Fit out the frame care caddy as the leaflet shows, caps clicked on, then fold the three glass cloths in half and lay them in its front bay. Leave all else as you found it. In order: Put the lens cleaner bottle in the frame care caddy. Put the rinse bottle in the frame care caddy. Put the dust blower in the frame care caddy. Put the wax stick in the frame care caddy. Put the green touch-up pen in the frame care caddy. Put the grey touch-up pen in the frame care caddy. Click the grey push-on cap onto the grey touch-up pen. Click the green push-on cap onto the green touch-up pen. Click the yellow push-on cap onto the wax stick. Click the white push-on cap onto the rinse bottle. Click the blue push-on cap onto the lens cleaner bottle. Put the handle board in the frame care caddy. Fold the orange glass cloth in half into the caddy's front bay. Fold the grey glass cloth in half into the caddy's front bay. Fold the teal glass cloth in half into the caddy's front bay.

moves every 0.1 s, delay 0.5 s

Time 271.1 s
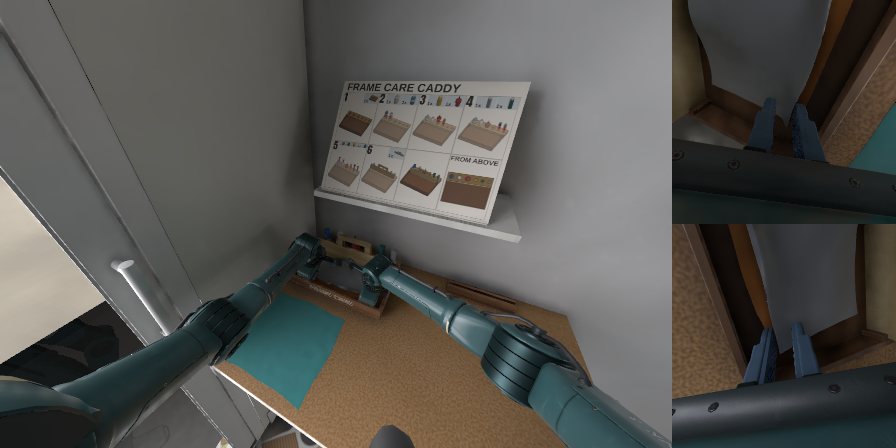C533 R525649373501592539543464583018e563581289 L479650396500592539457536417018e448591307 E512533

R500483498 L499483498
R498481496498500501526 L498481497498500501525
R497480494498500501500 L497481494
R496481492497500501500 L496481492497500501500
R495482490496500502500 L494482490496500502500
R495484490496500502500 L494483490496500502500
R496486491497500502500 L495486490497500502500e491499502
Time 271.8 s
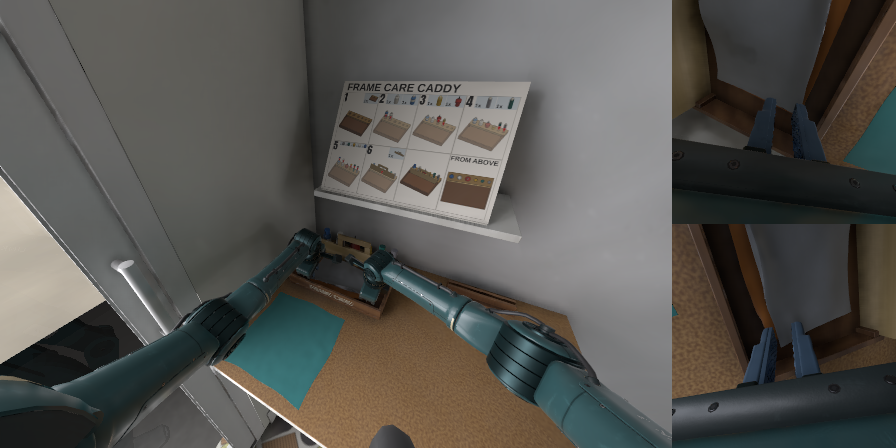C533 R524642372500593538543466584022e566580290 L479643395500593538458534416019e446591307 E512533

R496490492497500502500 L496490493497500501500
R497493494 L497493495
R498496497e502495502 L498496497
R500499499499500500500 L499499498499500501500
hold
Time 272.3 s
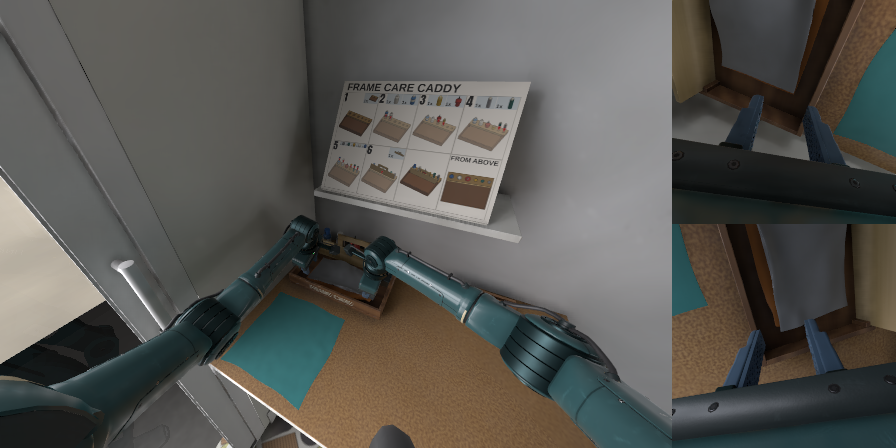C533 R522634368497594533544471585044e570577290 L476634391498594533457529415043e442591307 E512533

R500500500
hold
B495499504
B484495516
B469490531
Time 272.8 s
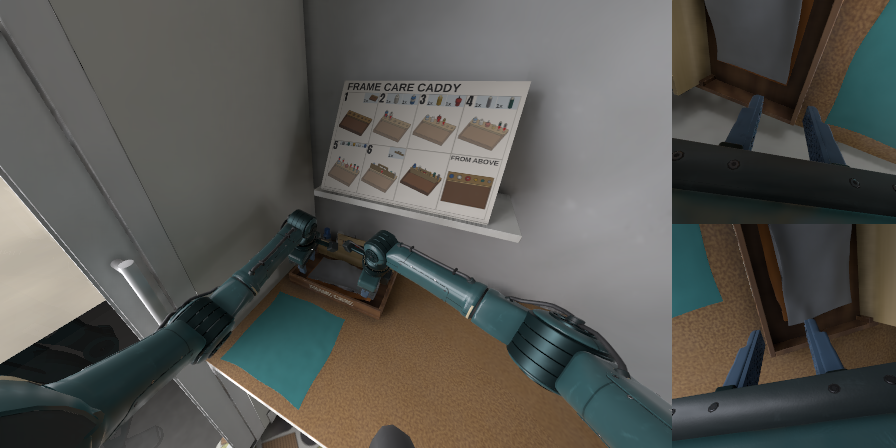C533 R521631365496595530544474586044e571576290 L475631389496595530456526414043e441590307 E512533

B458486542
B456486544
L500499500 B463488538
B476493524
hold
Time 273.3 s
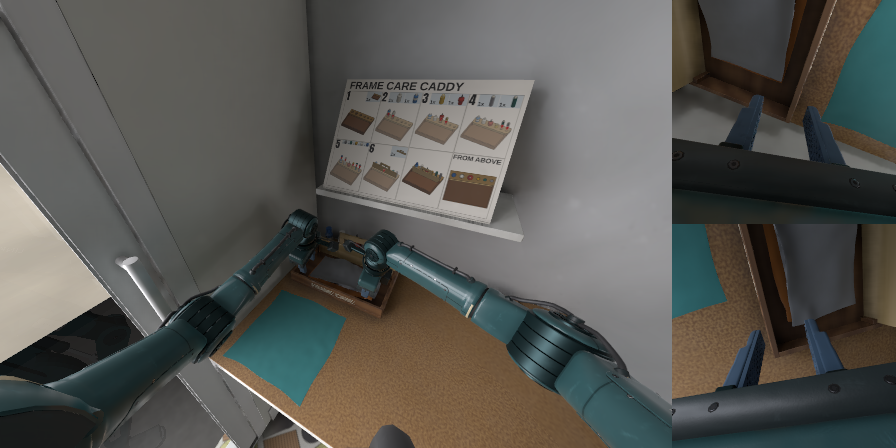C533 R521631365496595530544475586044e570576288 L475631388496595530456525414043e439590303 E512533

hold
hold
hold
hold
hold
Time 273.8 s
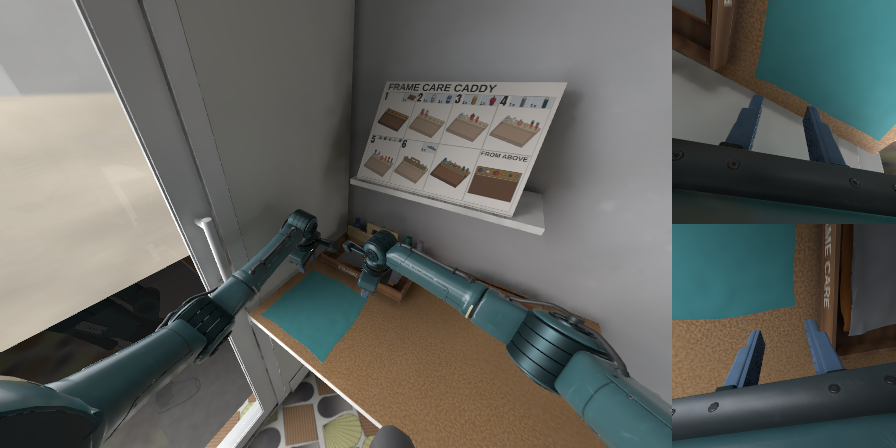C533 R521630366496595531544474586044e571576291 L475630389496595531456526414043e441590308 E512533

hold
hold
hold
R496503497499501501500 L497502498499501501500
R492506494497502502500 L494505497497502502500
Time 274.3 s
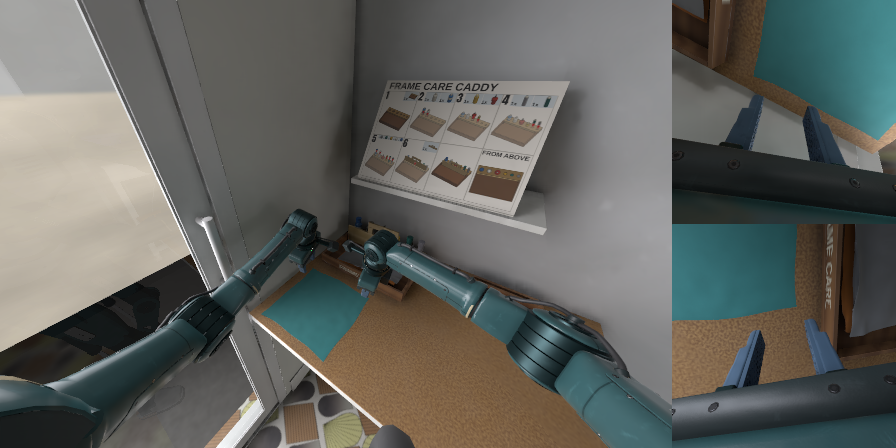C533 R521631365496595530544474586044e571576291 L475631389496595530456526414043e441590307 E512533

R488509490495503503500 L490509495495503503500
R484511488494504504500 L488511494493504504500
R482512487493504504500 L487512494493504504500
R483512487493504504500 L487512494493504504500
R483513486493505504500 L487513493493505504500
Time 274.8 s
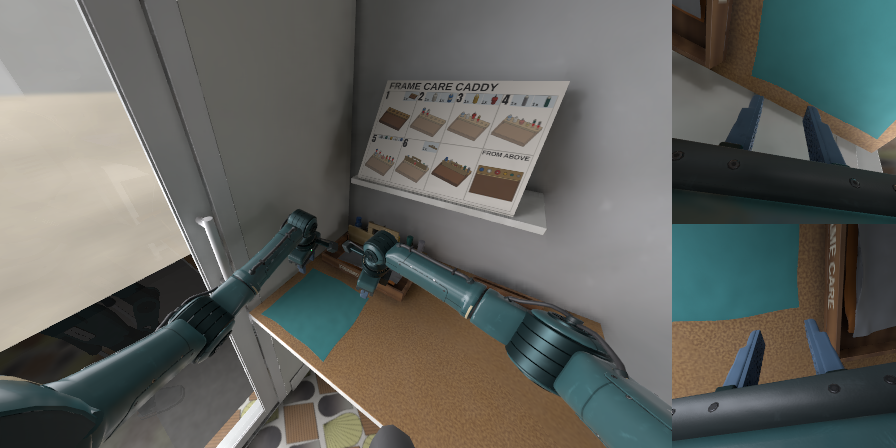C533 R520632364495596528546477586044e570577290 L474632388495596528454523414043e440590307 E512533

R483514486493505504500 L488514493493505504500
R485515489494504504500 L490515494494504504500
R489516492495503503500 L493516496495503503500
R493517494 L496517497497502502500
R496517497 L498518498
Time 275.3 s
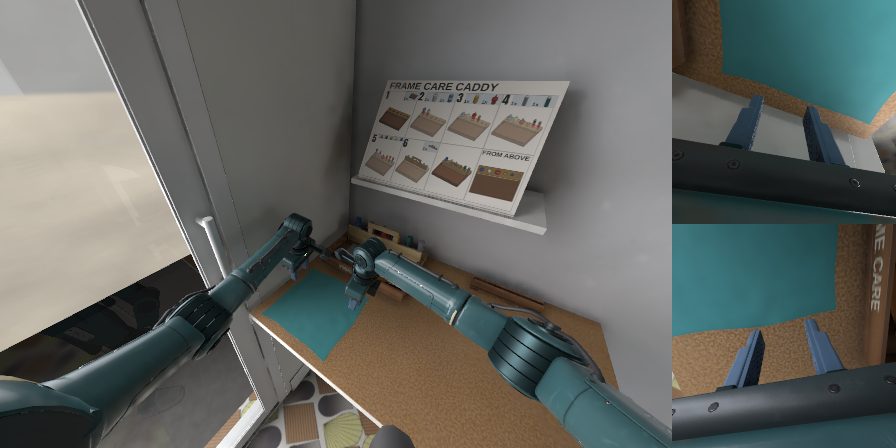C533 R511638357490598517554491584044e564580290 L467638385490598517446509416043e439589308 E512533

R498518499 L498518499
R499516500 L499516500
R500512500 L500512500
R500508500 L501508500
L501504500
